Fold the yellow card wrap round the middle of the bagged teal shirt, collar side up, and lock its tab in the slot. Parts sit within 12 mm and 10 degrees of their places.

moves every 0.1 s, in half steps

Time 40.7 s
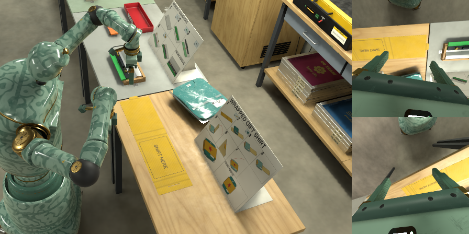C546 R459794497499600499490500600110e452755427 L476786588500600500490500600110e431747642

L498498499
R498498499 B500503502
R498498499 B499510507
L499500504 B497521513
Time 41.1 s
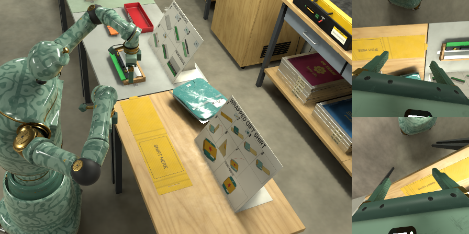C546 R459794500499600500489500599110e453755430 L475786592500600500489500599110e430747644

B496531520
B495539525
B494546529
B493552533
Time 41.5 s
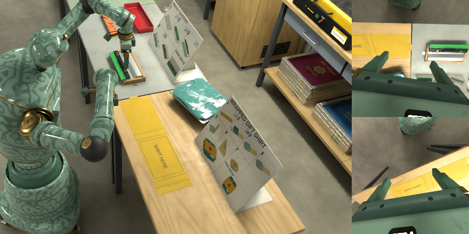C546 R456794526499600500481500598110e456755452 L465786618500600500481500598110e418747665

B493555536
B493556537
B492557536
B492555534
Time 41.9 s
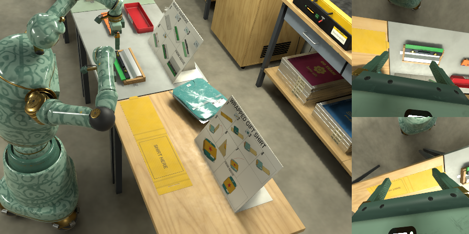C546 R450794560499600499471501596110e458755487 L449786653500600499471500596110e396747694

B494549531
B495542527
B496533522
B497525516
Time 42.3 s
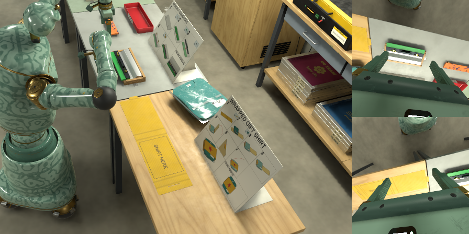C546 R443794583499600499463501593110e456755513 L435786676500600499463501593110e379747714

B498514509
hold
hold
hold
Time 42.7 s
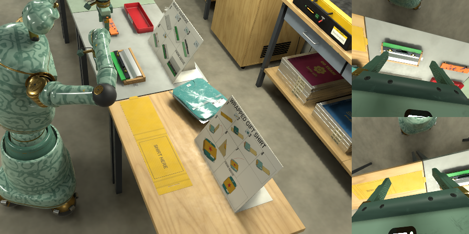C546 R442794586499600499463500593110e456755518 L433786678500600500463500593110e375747718

hold
hold
hold
hold
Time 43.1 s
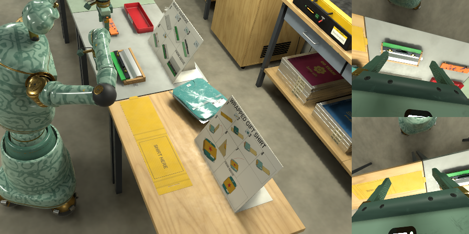C546 R442794586499600499463500593110e456755518 L433786678500600500463500593110e375747718

hold
hold
hold
Re506512506
Re511522510
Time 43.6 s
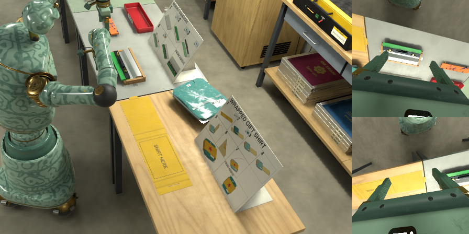C546 R442794586499600499463501593110e456756518 L433786678500600500463500593110e375747718

R497504508504500501460
R497508520511500506460
R494516544525500513460
R488526574543500523481
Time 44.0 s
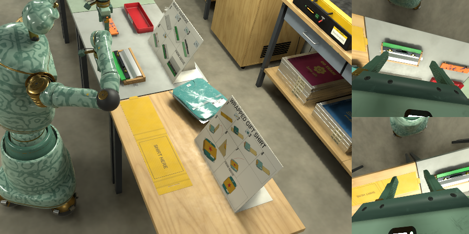C546 R441797593493599512463486592058e459762519 L433786678500600500463500593110e375747718

R479524592553502531500
R474512595555506538500
R469496591555508544500
R468482582552510547500
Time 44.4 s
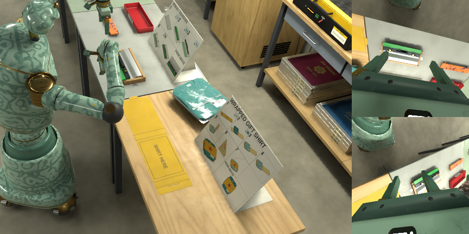C546 R436799613469581549477444579058e462781521 L433786678500600500463500593110e375747718

R471468575549512550500
R475456568545514553500
R482446559542516556500
R491438552540516558500
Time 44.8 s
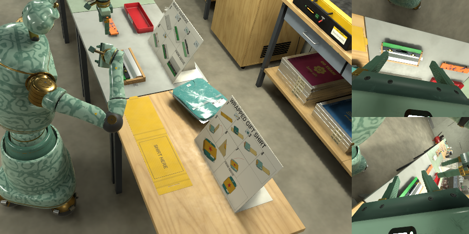C546 R432789627451546574512419558058e461799524 L433786678500600500463500593110e375747718

R499434546537514559500
R507430541535514560500
R520430534534514562500
R530428529532514561500
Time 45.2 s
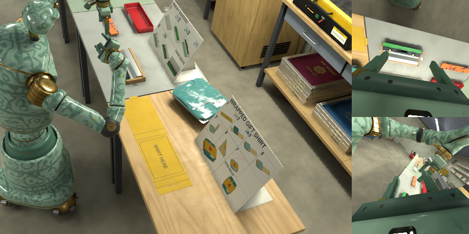C546 R434775635448503585552422535058e457814530 L433786678500600500463500593110e375747718

R540432524530514561500
R548434520529514563500
R558440515529514565500
R566446510527514564500
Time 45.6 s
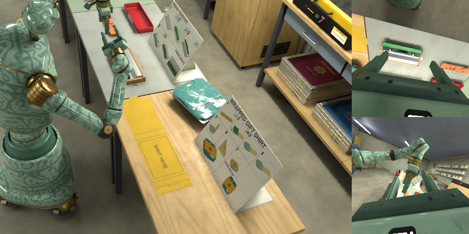C546 R444763639462470587581444516058e452827538 L433786678500600500463500593110e375747718

R576452507527514564500
R583460505527516564500
R588472502527516564500
R591482499527516564500
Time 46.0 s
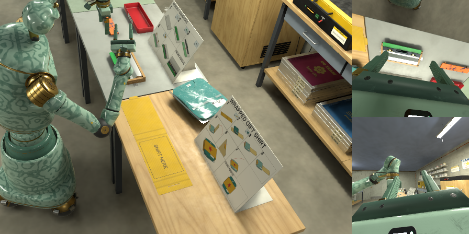C546 R464754640496440580600491498058e446834546 L433786678500600500463500593110e375747718

R595494494527516564500
R596506492528516562500
R598518491528518562500
R597530488526518561500
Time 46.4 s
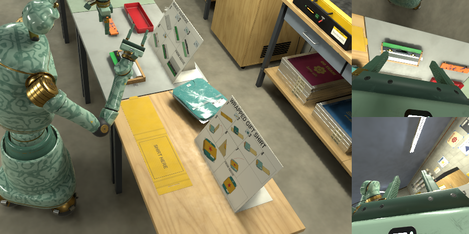C546 R484756638534432565592536489058e444836548 L433786678500600500463500593110e375747718

R594544485526520561500
R590560484525522563500
R582572483525524563500 L503508499501500496500
R574582481524526561500 L509520499503500492500
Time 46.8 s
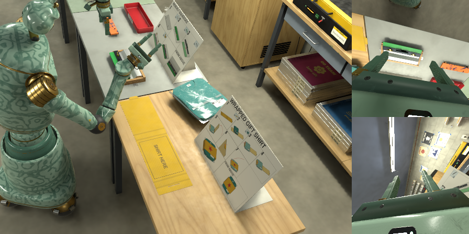C546 R503770635571446545565575487058e439840556 L434787678502600500463500593110e375747718

R565596477524528561500 L515534499504500487500
R553606476522528560500 L520546498506500481500
R538616475520532560500e435516569 L524554498510500478500
R523618474517534556500e436508565 L525556496510500476500
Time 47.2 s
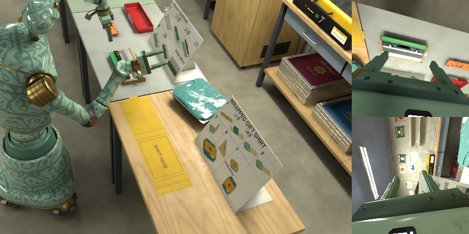C546 R513789630593472524531595490058e426845570 L438796678513599505462500593110e376754720

R509620473516534554500e449504552 L525556496508502475500
R496620473514534551500e465500535 L525554496508502475500
R490618473511534548500e480498521 L527556496508500475500
R491604478508528539500e497498508 L527554496508500477500
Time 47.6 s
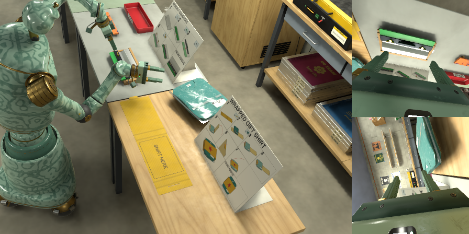C546 R514815624600507499493600498058e418846577 L444808678529595512463500593110e378762723

R499592483506520527500e511500491 L525554496508500477500
R510576489503510516500e513502486 L524552498510500478500
R513554494502504507500e506502487 L520544496506500481500
R509536499 L512530496504500487500
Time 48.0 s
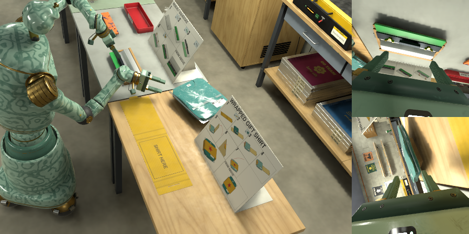C546 R515832621597521489480598502058e419847575 L449820677544588518462500593110e380771724

R504518499 L505516497503500491500
hold
hold
hold
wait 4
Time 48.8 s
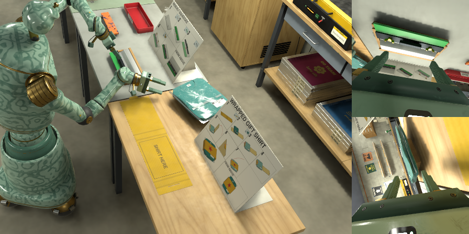C546 R516834621597521490479598502058e419847574 L450822677547586519462500593110e380773724

R498500499 L500502500
Re499490497 Le498500499
Re497478495 Le495494496
Re496468492 Le494488494
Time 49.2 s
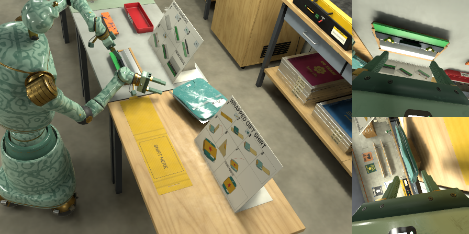C546 R516834621597521490479598502058e419845574 L450822677547586519462500593110e380772723

R498500499e494466492 Le494488494
Re496468494 L498498499e494488494
R497500501e496474494 Le495488496
R498498499e499484497 L498498499
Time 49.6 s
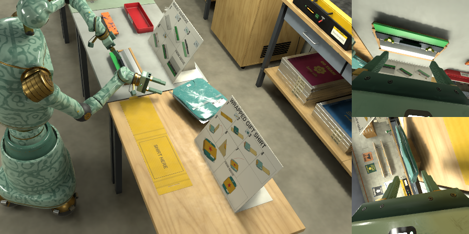C546 R516834622597521489479598502058e418838572 L450822677546586519462500593110e378769722

hold
hold
hold
hold
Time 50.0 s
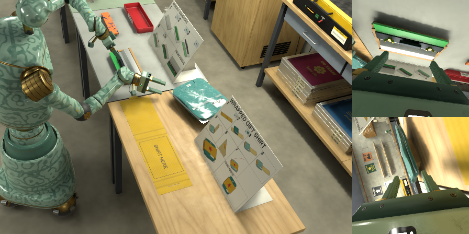C546 R516834621597521490479598502058e418837572 L450822677547586519462500593110e378769722

hold
R504502499
R513506500
R528514499
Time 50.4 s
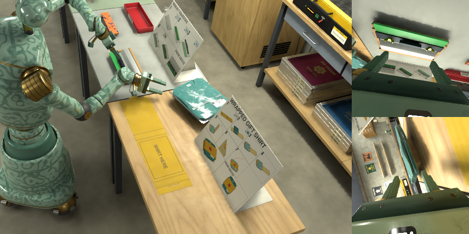C546 R517835621597521489479598502058e419837572 L450822677547586519462500593110e378769722

R542520500
R549518498
R550512496
R546508494
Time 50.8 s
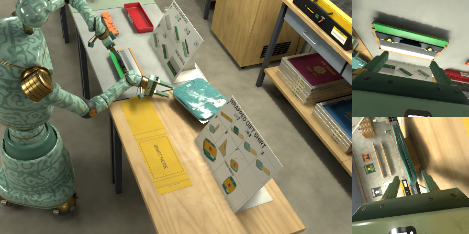C546 R527839621597521489480598502058e426832573 L450822677547586519462500593110e378769722

R542508495
R530506498
R520502498500500500460
R509500499500500500460
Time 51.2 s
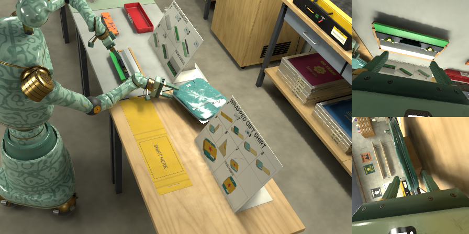C546 R534840620597520489480598502056e431828574 L450822677547586519462500593110e378769722

R501500498500500500460
R498502499499500502490
R498502499499500502490
R496494499500500500490
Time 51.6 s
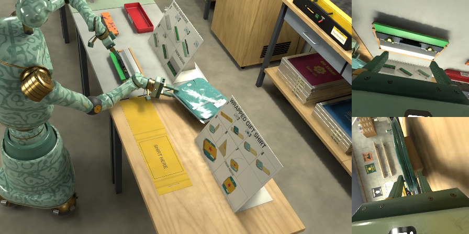C546 R535839620598518489482598501037e431827574 L450822677547586519462500593110e378769722

R492482497500498494500
R485466493501500485500
R477450486499500478490
R462450475498498480490
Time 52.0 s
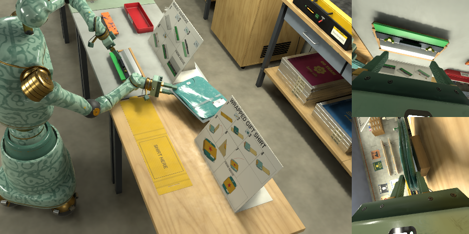C546 R532833618599507489493600501030e429831570 L450822677547586519462500593110e378769722

R441458463499494485490
R422472450499490491490 L499498497
R409482444499488496490e443554411
R410486442501486496500e444544403
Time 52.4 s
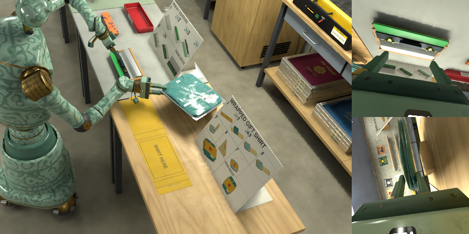C546 R516827609600502497498600500030e419842555 L450822677547586519462500593110e378769722

R415488446501480496500
R428490450499472496500
R436492451499466496500
R450492456499458496500
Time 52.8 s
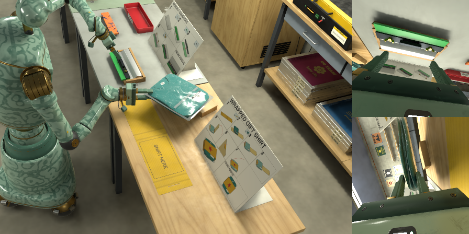C546 R501826600599501514499600500030e410846530 L450822677547586519462500593110e378769722

R457492460501450496500
R462494464501448496500
R462494462501448498500
R460494461501446498500
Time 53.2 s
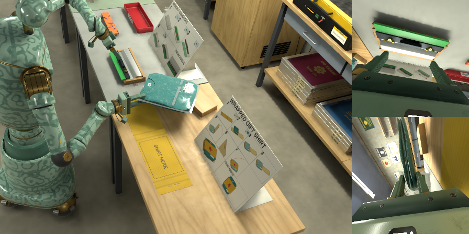C546 R491825591584501554499600500030e410832498 L450822677547586519462500593110e378769722

R458494461501446498500
R458498463499448497500
R460500463499452497500
R470500471500466500500
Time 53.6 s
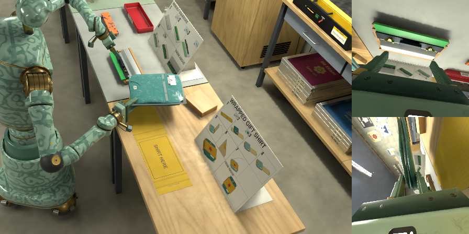C546 R482825583556501583500600499030e404820483 L450822677547586519462500593110e378769722

R482500479500478500500
R491498489
R497498495503498499500
hold
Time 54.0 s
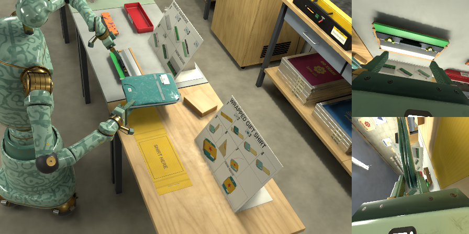C546 R479825580547501588500600499030e402819481 L450822677547586519462500593110e378769722

hold
hold
B500497500
B499492500
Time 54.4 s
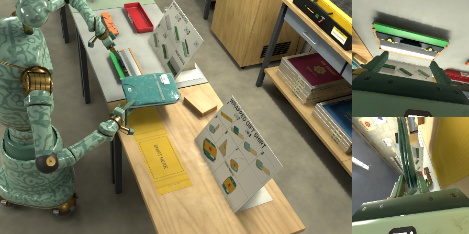C546 R479825580547501588500600499030e402819481 L450822677547586519462500593110e379769722

R501498498503500499500 B499486500
B499481500
B499475501
B498470501
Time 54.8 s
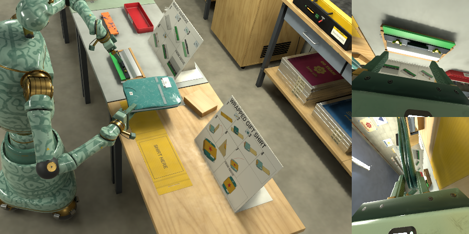C546 R481825574547501588500600500030e404819474 L452822671547586519462500593110e381769714

B498464501
B497460500
B497456500
B497451501
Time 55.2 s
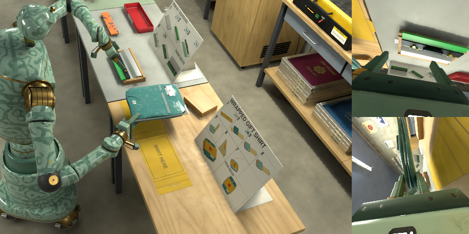C546 R487825557547501588500600499030e410819458 L457822653547586519462500593110e386769698

B497449501
R498498499 B497445501
B497443500
B496441501
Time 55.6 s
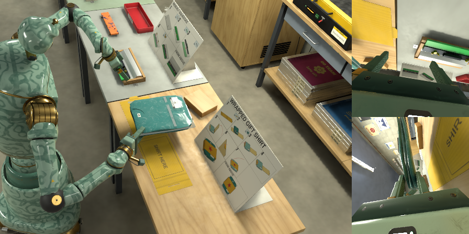C546 R495825535547501588500600499030e417819436 L465822632547586519462500592110e393769676

B496439501
B496439501
B496439501
B496438501
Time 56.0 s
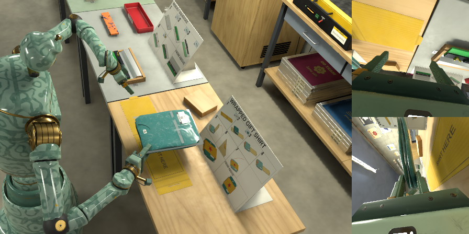C546 R503825511547501588500600499030e426819411 L473822607546586519461500592110e401769651

B496440500
B497441500
B497444501
B497445501
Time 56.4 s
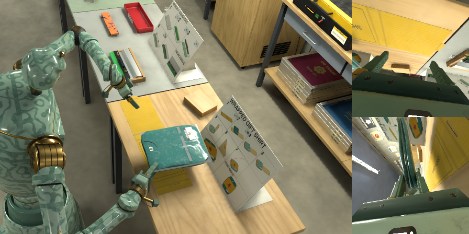C546 R511825487546501589500600500030e434819387 L481822583546586519461500592110e409769627

B497449500
B497452501
B497456501
B497461501
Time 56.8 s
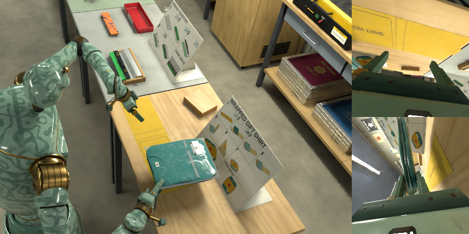C546 R518825467546500589500600500030e441819368 L488822564546586520461500592110e416769608

B498465500
B498470500
B498476500
B499481500
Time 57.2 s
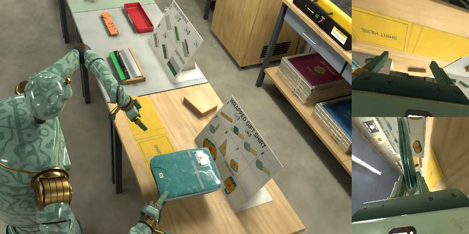C546 R522825455546500589500600500030e446819355 L492822551546586520461500592110e420769595

B500488500
B500493501
hold
hold
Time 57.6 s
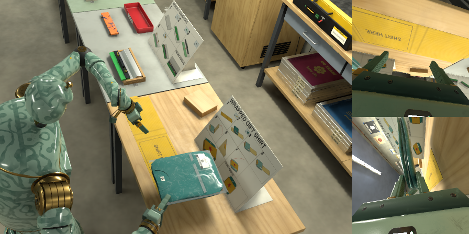C546 R524825452546501589500600500030e447819352 L493822548546586520461500592110e421769592

hold
hold
L509504503
L523512508
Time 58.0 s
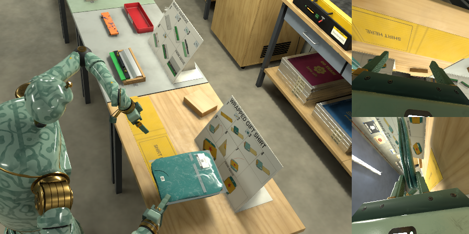C546 R524825452546500589500600500030e447819352 L494822549546586520461500592110e421769592

L545526515
L564536522
L576544524
L584546526
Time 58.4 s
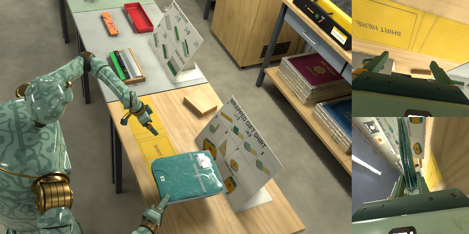C546 R524825452546501589500600500030e447819352 L506830553546587520461500592110e427775589

L586548527
L581546528
L574548525503502497500
L563548521
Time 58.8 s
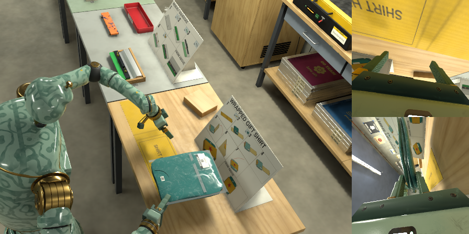C546 R524825452546501589500600500030e447819352 L523840559545587520461499592110e435783581

L542546514
L523542508
R498498499 L509530503
L504518501
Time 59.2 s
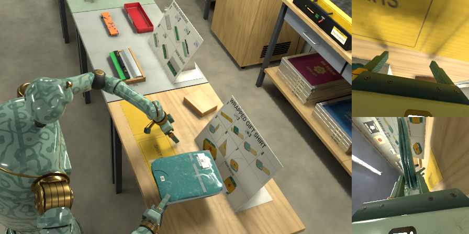C546 R524825452546501589500600500030e447819352 L530849561546586520462499592110e439788576

L500506500
hold
hold
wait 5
L498502499500498500500
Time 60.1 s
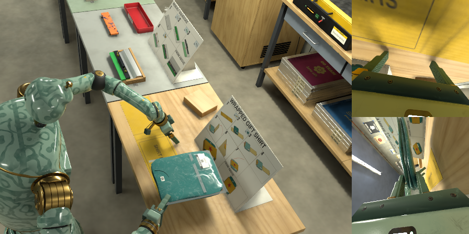C546 R524825452546501589500600500030e447819352 L530850561546586520462499592110e439789576

L498506499
L500508500
L494508498
L487510496
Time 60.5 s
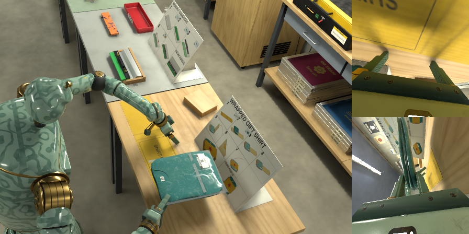C546 R523825452546500589500600500030e447819352 L530851561546586521461499592110e439789576

L470510488497500501500
L448508478
L429508472
L425508471
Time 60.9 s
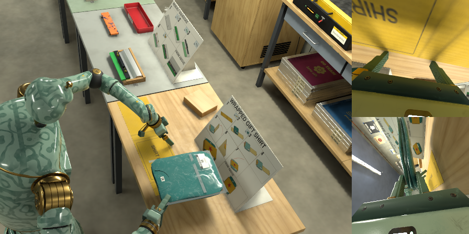C546 R524825452546500589500600500030e447819352 L522851557547585521461499592110e434790581

L428508469
L428508469
L437508474
L449508481
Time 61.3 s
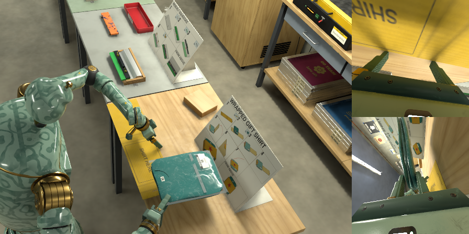C546 R524825452546500589500600500030e447819352 L509851552548585521461498592110e428790585

L467500487
L487484496
L500460500
L502436501
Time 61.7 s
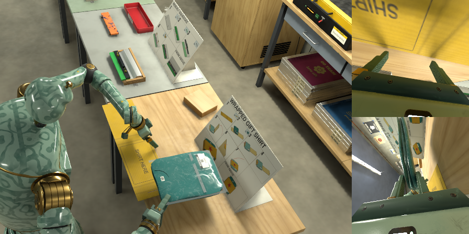C546 R524825452546501589500600500030e447819352 L505847551546586521461499592110e427788587

L500440500
L498468499
L500492500
L500498500
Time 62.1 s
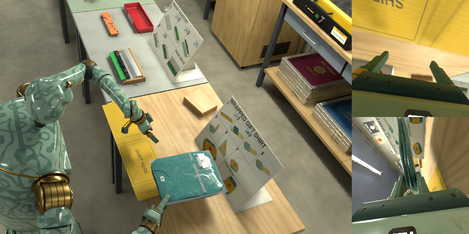C546 R524825452546501589500600500030e447819352 L505840551546586520461499592110e427784588

hold
B496500500
B484500499
B468501499
